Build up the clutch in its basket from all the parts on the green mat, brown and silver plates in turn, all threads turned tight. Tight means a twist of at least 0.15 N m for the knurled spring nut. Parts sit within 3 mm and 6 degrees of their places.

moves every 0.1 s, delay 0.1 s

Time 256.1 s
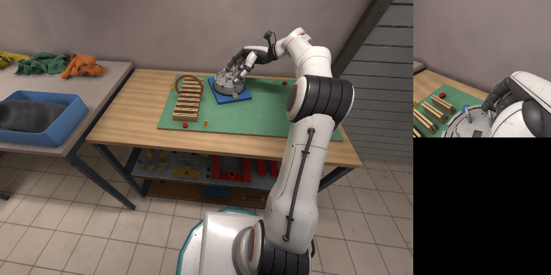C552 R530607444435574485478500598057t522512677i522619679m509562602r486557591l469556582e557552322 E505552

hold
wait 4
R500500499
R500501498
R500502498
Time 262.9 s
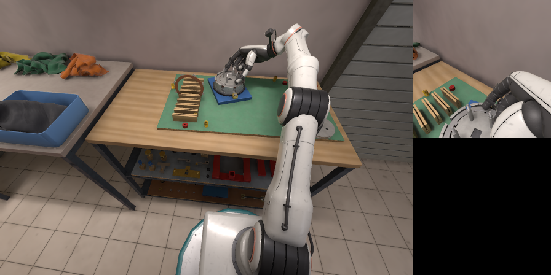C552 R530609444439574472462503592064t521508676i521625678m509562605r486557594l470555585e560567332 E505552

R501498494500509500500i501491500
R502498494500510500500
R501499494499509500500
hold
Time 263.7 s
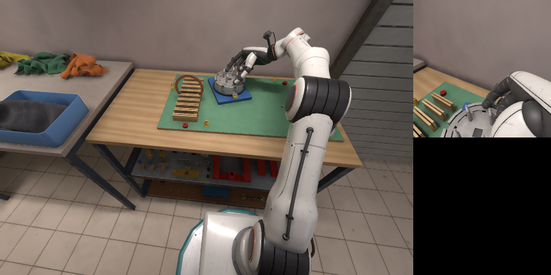C552 R530609443435574483477503597065t521508676i522627678m509562605r486557594l470555585e558554323 E505552

Rt500499500i503498500
Ri502499500
hold
hold
hold
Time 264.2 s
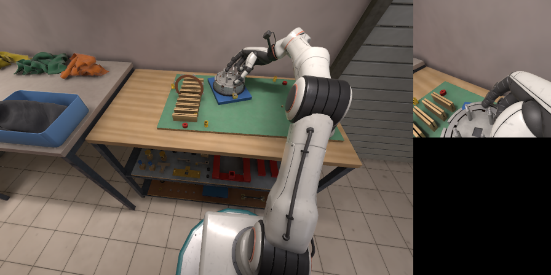C552 R530609443435574482477503597067t521507676i524629678m509562605r486557594l470555585e558553323 E505552

hold
Ri501498500
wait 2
Ri501498500
Ri501499500
hold
Ri501499500
hold
R500499500500498500500i501499500
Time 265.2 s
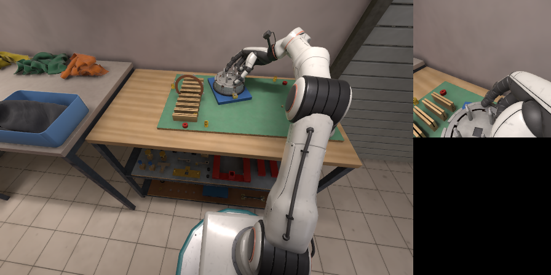C552 R530609443435574482477504597067t521507676i526629677m509562605r486557594l470555585e558554323 E505552

R500499500500496500500i501499500
R500499501500495500500i501499500
R500499501500494500500
R499499501500493501500
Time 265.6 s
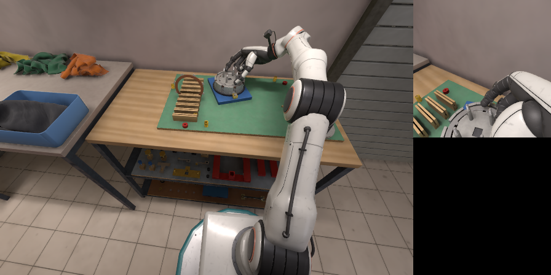C552 R530609444437574477470504595067t521507676i527628677m509562605r486557594l470555585e559558327 E505552

R499499500500494501500
R500499500500495500500
R500499500500496500500
R500500500500497500500
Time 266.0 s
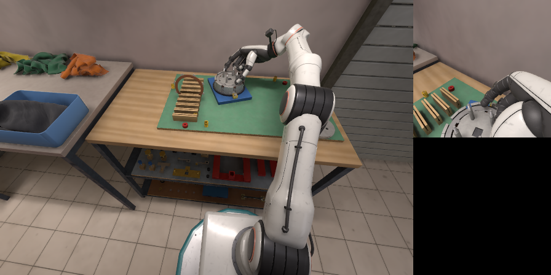C552 R530609444439574473463504593067t521507676i527628677m509562605r486557594l470555585e560564331 E505552

hold
hold
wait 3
R500498500
hold
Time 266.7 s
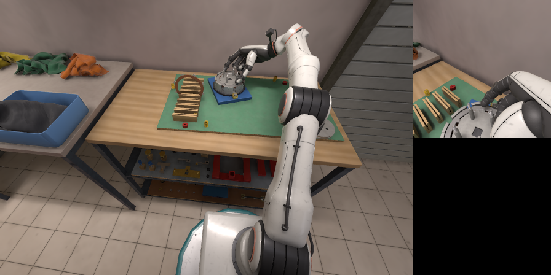C552 R530609444439574472461504592067t521507676i527628677m509562605r486557594l470555585e560566332 E505552

R499499499
hold
R500499499
R501499499500502500500
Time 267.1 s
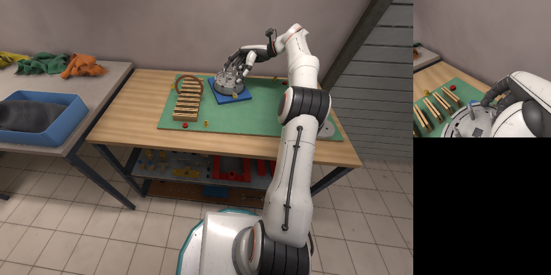C552 R530609444439574472461504592067t521507676i527628677m509562605r486557594l470555585e560566332 E505552

R501499498500507500500
R500498496500510500500
R500498495501512500500
R500500496501512500500
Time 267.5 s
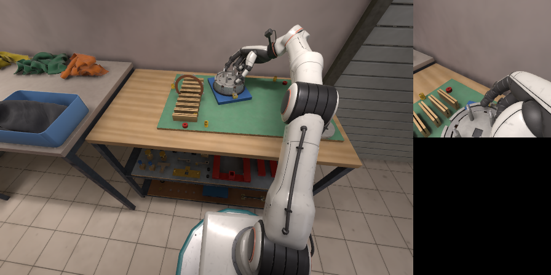C552 R530609444437574477470504595067t521507676i527628677m509562605r486557594l470555585e559559328 E505552

R500500496500511500500
R500501497500507499500
R500502498
R500503499
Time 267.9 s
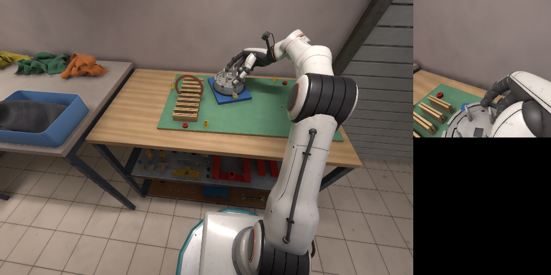C552 R530609443434574487485504599067t521507676i527628677m509562605r486557594l470555585e556550319 E505552

R500502499500500500500t500500501
R500502499
hold
R500502499i501499500
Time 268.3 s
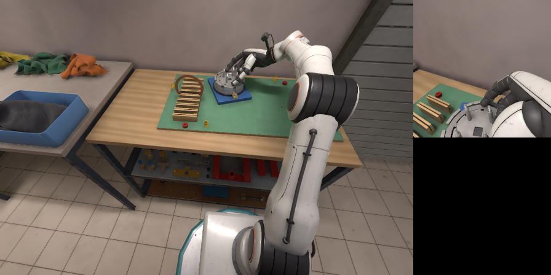C552 R530610443434574487485504599067t523507677i528628677m509562605r486557594l470555585e556550320 E505552

Rt498500500
hold
R499502499501499500500t497500499i501499500
R499502500501497500500
R500501501501495500500
R500501501501494500500
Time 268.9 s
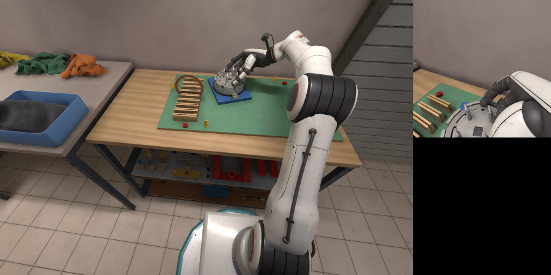C552 R534613439434574485482504598067t523507676i529628677m509562605r486557594l470555585e561555318 E505552

R500501501501493500500t496501500
R500501501501493500500t495501501
R501501501500494500500t495502501
R501501501500494500500t494502501
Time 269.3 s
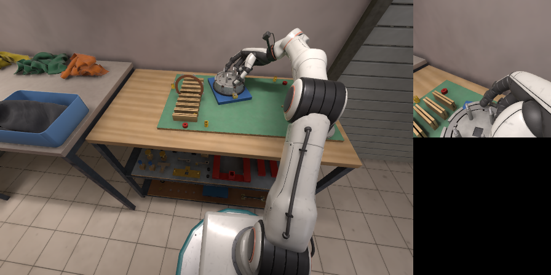C552 R530610444436574480474504596067t523507677i529627677m509562605r486557594l470555585e558556325 E505552

R501501500501495500500t494502500
Rt494502499
R500499499t500500499i501500500
Rt501498498
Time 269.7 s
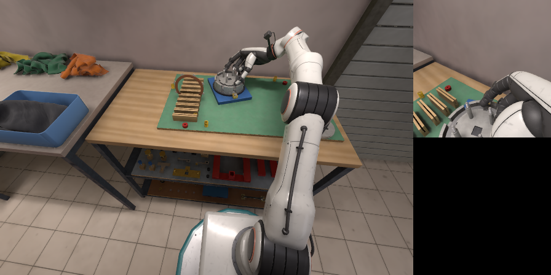C552 R530610444437574476468504595065t518509677i529627677m509562605r486557594l470555585e559561329 E505552

Rt502499499
R500498499t502499500
R500494499
R500488499
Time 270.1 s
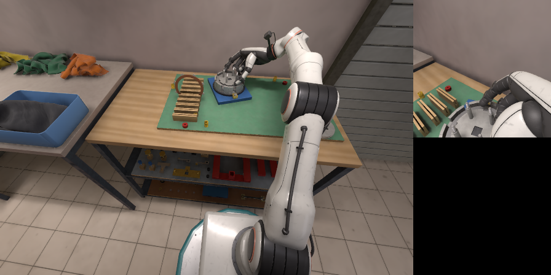C552 R530610444437574476468504595066t520507676i530627677m509562605r486557594l470555585e559561329 E505552

R500482499
R500478499
R500474499
R500473499
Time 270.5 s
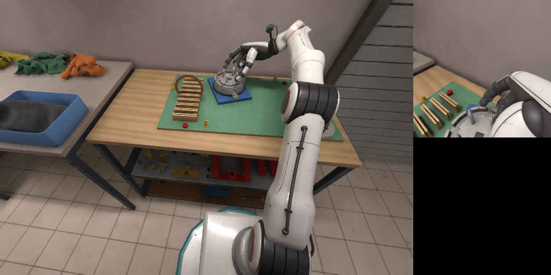C552 R530602444437574476468504595066t520507676i530627677m509562605r486557594l470555585e559561329 E505552

R500476499
R500481499
R500487499
R500493499
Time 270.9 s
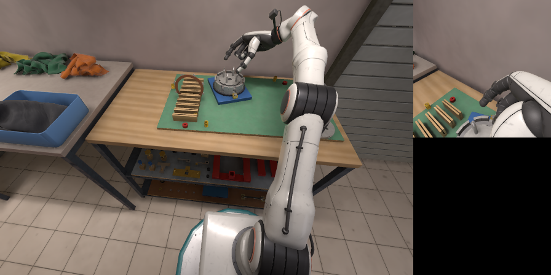C552 R530593444438574476468504595066t520507676i530627677m509562605r486557594l470555585e559562330 E505552

hold
R500499499
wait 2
R500496499
R500492499
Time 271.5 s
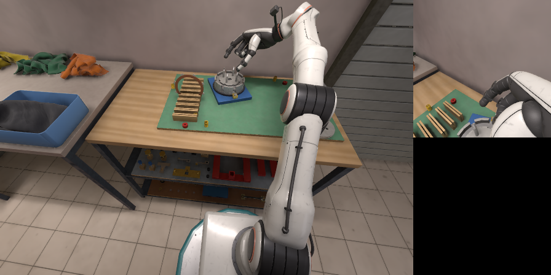C552 R530592444437574476468504595066t520507676i530627677m509562605r486557594l470555585e559562330 E505552

R500487499
R500482499
R500480499
R500482499
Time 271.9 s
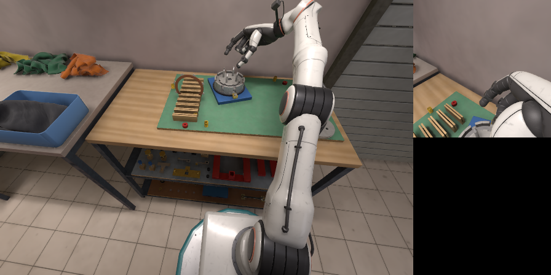C552 R530585444437574476468504595066t520507676i530627677m509562605r486557594l470555585e560566332 E505552

R500486499
R500491498
R500495498
hold
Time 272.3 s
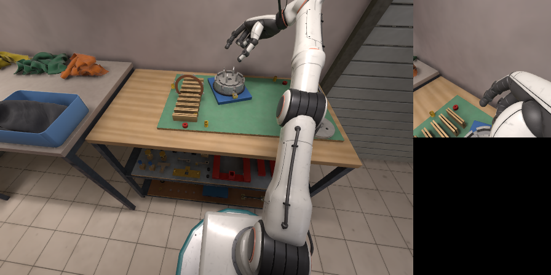C552 R530581444437574476468504595066t520507676i530627677m509562605r486557594l470555585e561570334 E505552

hold
hold
hold
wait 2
R500500498
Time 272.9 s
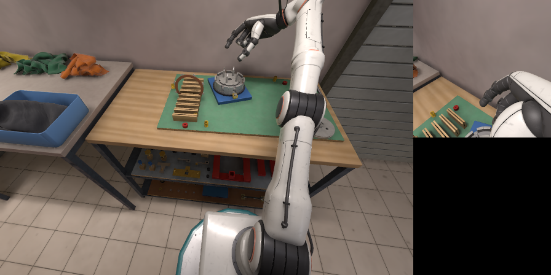C552 R530580444437574476468504595066t520507676i530627677m509562605r486557594l470555585e561571335 E505552

hold
hold
hold
Rt501499500i493499501
Rt501494500i492505501
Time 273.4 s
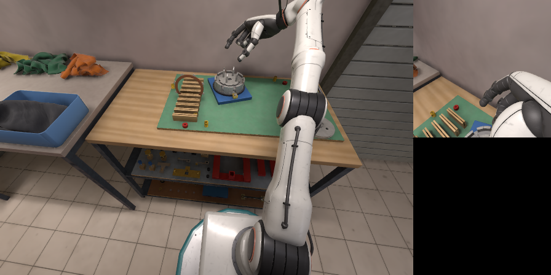C552 R530581444437574476468504595067t520507676i528627678m509562605r486557594l470555585e561570334 E505552

Rt501488501i493506501
Rt501487501i497515500
Rt500484498i499515498
Ri500510498
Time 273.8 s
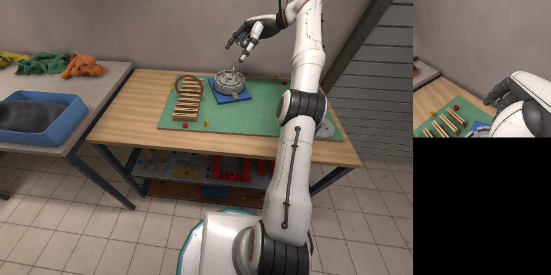C552 R530580444437574476468504595088t522493677i521642678m509562605r486557594l470555585e561570334 E505552

Ri500504499
Rt500498500
hold
hold
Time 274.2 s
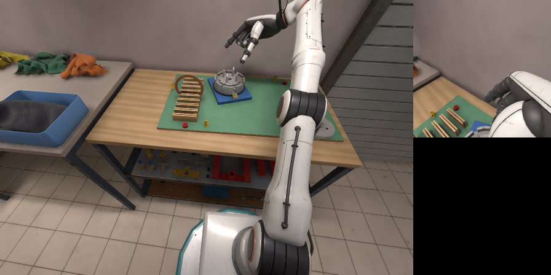C552 R530580444437574476468504595100t521484675i521648676m509562605r486557594l470555585e561570334 E505552

hold
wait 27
R496499497503498498500
R490499494506496496500
R483498490511493492500
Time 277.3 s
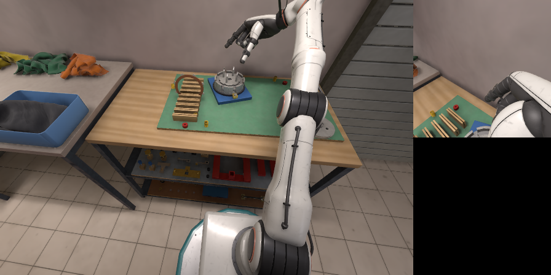C552 R530581444438575476467502594099t521484675i521648676m509562605r486557594l470555585e560568333 E505552

R477500486516491488500
R471500482520488485500
R467500480522486483500
R466501479523485482500
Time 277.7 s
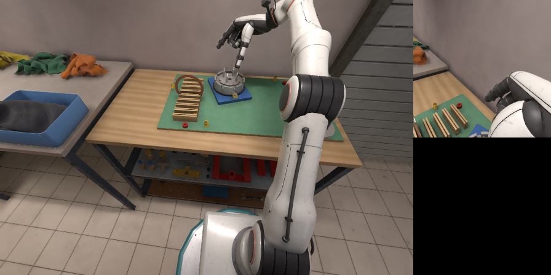C552 R519582438457590489450486585099t521484675i521648676m509562605r486557594l470555585e549545316 E505552

R466502478524485482500
R467502479523486482500
R466503478523485482500
R467504478523485482500
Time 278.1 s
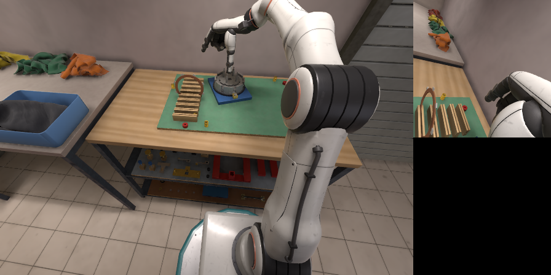C552 R507583432480597513430476567099t521484675i521648676m509562605r486557594l470555585e543535301 E505552

R468504478523485483500
R468505478523485483500
R468506478522485483500
R469507479522485484500
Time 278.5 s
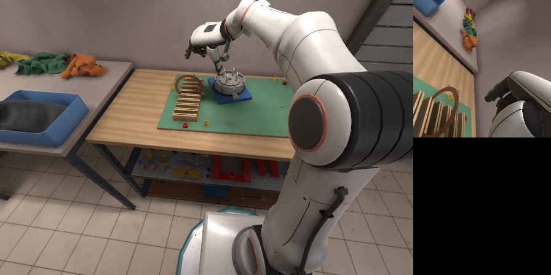C552 R497588420500589545411479540099t521484675i521648676m509562605r486557594l470555585e542532279 E505552

R471509480521485484500
R476513482518488486500
R482516486514490490500
R489519491509493494500
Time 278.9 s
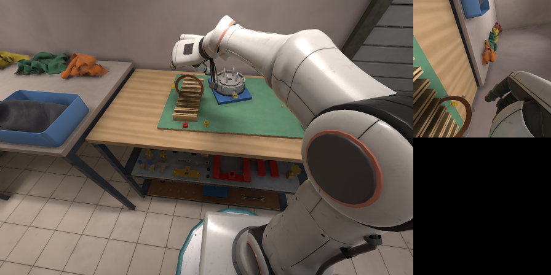C552 R485592414507569572401494516099t521484675i521648676m509562605r486557594l470555585e541529267 E505552

R494518496505496497500
R498513498502498499500
R500508499
hold
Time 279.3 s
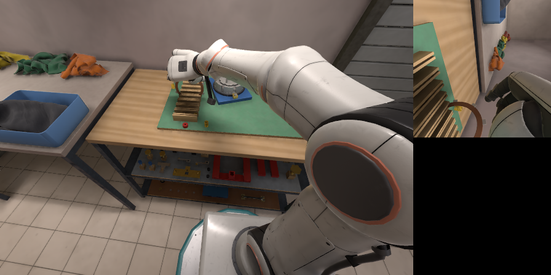C552 R481599411506561579400499509099t521484675i521648676m509562605r486557594l470555585e541529266 E505552

hold
R501499499
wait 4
R501499500
hold
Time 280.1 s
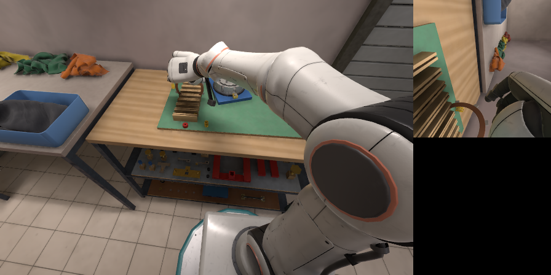C552 R481600412506562578400499508099t521484675i521648676m509562605r486557594l470555585e541529266 E505552

hold
R501499499
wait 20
R501501499
R501504500
R501509500
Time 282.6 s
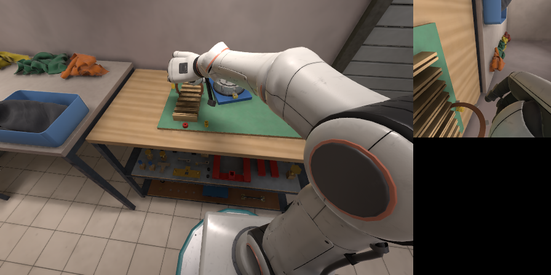C552 R481601412506562578400499509099t521484675i521648676m509562605r486557594l470555585e541529267 E505552

R501512501500500499500
R501515503
R501516505
R501515506
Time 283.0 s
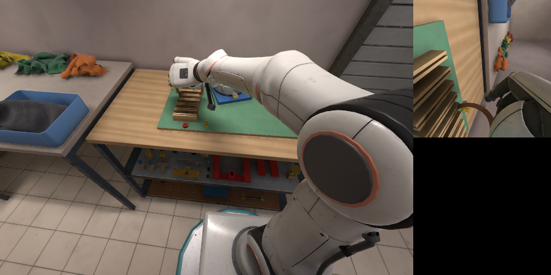C552 R481608413507562578400500509099t521485675i521648676m509562605r486557594l470555585e540530270 E505552

R501513507
R501510506
R502507505
R502503503
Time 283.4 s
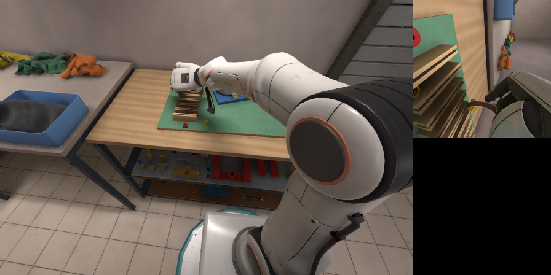C552 R481613416507562578400500509099t521484675i521648676m509562605r486557594l470555585e539531274 E505552

R501501502
hold
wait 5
Rt500503501i500490502
Rt500504501i500489502
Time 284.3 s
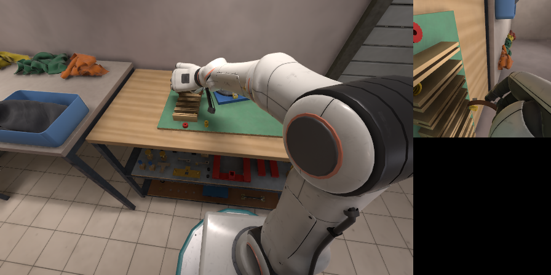C552 R481614417507562578400500509099t521484675i521648676m509562605r486557594l470555585e539531275 E505552

Rt500499500i500494501
Rt500505502i500496502m500500499r500500499l501500499
Rt500513504i500491503m500500496r500500496l501501497
Rt500518504i500485503m500499495l501501496
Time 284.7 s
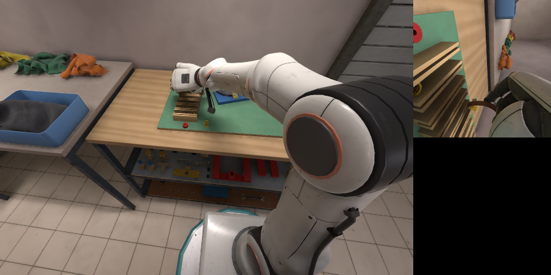C552 R481614417507562578400500509096t521484675i521642678m509562605r486557593l470555584e539531275 E505552

Rm500500495r500500496l501501496
Rm500500495r500500496l501501496
Rt500516505m500500496r500500496
Rm500500496r499501496l500501497
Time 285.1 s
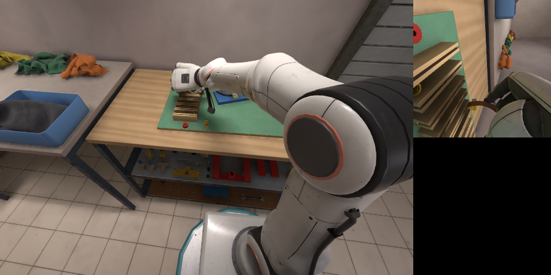C552 R481613417507562578400500509095t521485674i521641678m509562598r486557588l470557579e539531275 E505552

Rm500500496r499501496l500500497
Rt500516504i501486503m500500496r500501496l500501497
Rm500500496r500501496l500501497
hold
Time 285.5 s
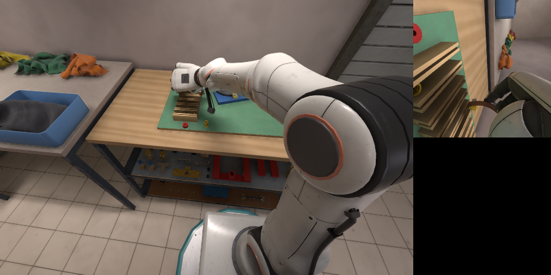C552 R481613417507562578400500509094t521486676i521641678m509562593r486558583l470558575e539531275 E505552

R500498499t500516504m500502498r499502498l500501498
R500495499
R501491499
R501488499m500501499r500502499
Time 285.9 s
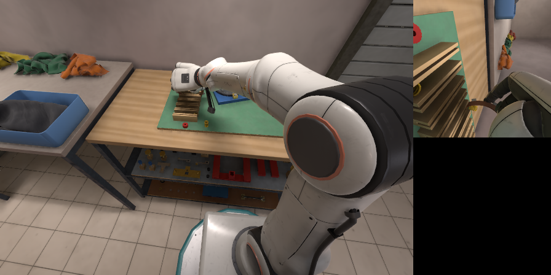C552 R481612417507562578400500509095t522486676i522641678m509564590r486560580l469559572e539531274 E505552

R501488499
R501488499
R501490499
R501493499
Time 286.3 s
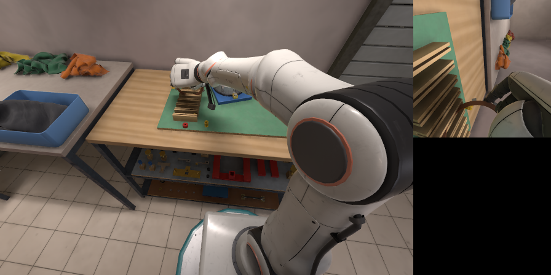C552 R481608417507562578400500509095t522487676i522641678m509564589r486561580l469559572e539530273 E505552

R500496499
hold
hold
R501496500
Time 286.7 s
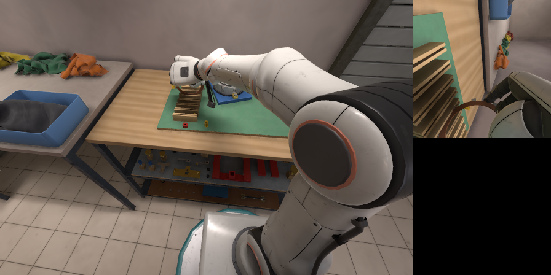C552 R481607416507562578400500509095t521487676i522641678m509564589r486561580l469559572e539530273 E505552

R501493499
R502489499
R504486499
R509482498
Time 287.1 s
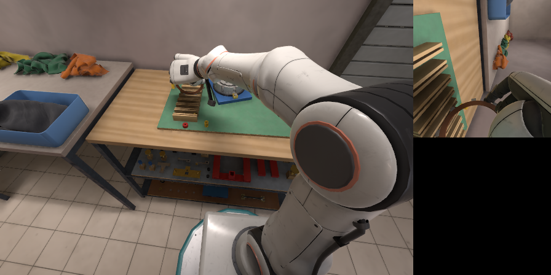C552 R481604417507562578400500508094t521487676i522641678m509564589r486561580l469559572e540530272 E505552

R515478498
R523475497
R530476497499501501500
R530478499498503503500
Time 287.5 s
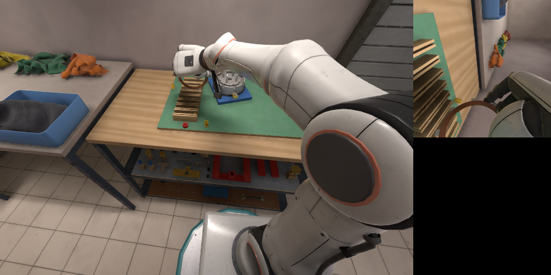C552 R489594416506562578400500508094t521487676i522641678m509564589r486561580l469559572e542529266 E505552

R528482501496505505500
R524487504493507507500
R520492507491510510500
R516496509490513513500
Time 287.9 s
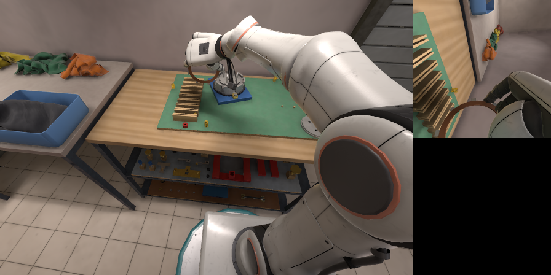C552 R501587417507568573402491517094t521487676i522640679m509564589r486561580l469559572e543529267 E505552

R514497509489514514500
R514497510489513514500
R514498511489514514500
R514499510490514514500t500506501i500492500
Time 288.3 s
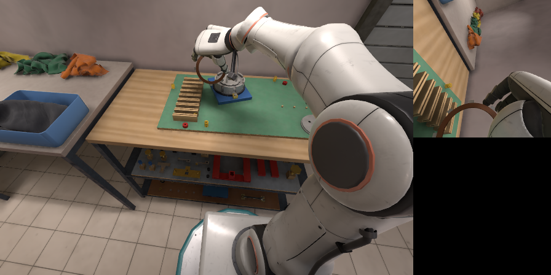C552 R506587420504580560410477536079t521497679i522630681m509564589r486561580l469559572e543530270 E505552

R514498509490514514500
R514498510490513514500t500491497i499512497m500497517r500496514l501496513
R514499510489513514500i499511497
R515499510489514514500t500493498i500507498l501498509
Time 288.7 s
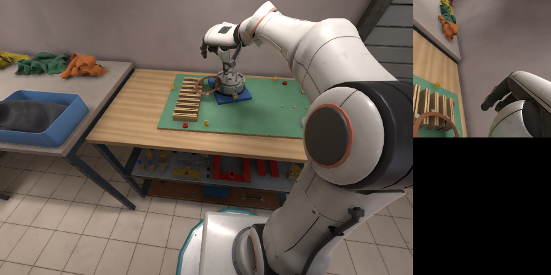C552 R512587425495590543428467561076t521498678i521631679m509561599r486558588l470556580e544531277 E505552

R512498507492511511500t500501499i500499499
Ri500496500
R501499499t500503500i500496500
Rt500504500i500495500
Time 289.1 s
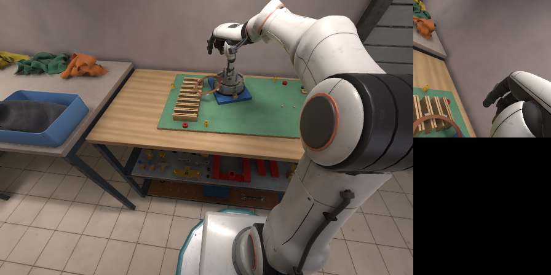C552 R512584431488593535441465573078t521497677i521630678m509561606r486557593l470555585e541528284 E505552

R501499499500500500500t500504500i500496500
Rt500504500i500495500
Rt500504500i500495500
Rt500501500i500506500
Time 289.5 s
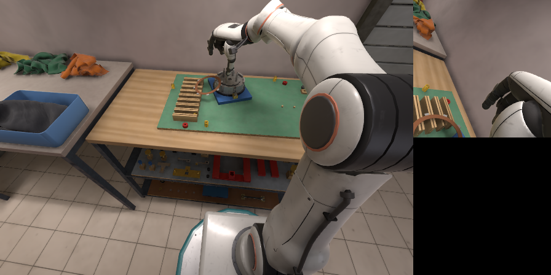C552 R516588427488593535441465573070t522502677i521624678m509561606r486557593l470555585e545532280 E505552

R500497499t500494500i500513500
R500495499t500487500i500517500
R500491499t500485499i500512500
R501488499t500489498i500511498
